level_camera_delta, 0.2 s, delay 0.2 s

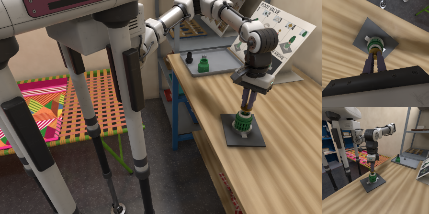R 278 496 634, 0 100 -1, -72 1 69, 11. Base. Camera 621, -2 62 79, 100 4 0

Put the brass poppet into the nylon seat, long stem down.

R500510500500500500489 B500500500
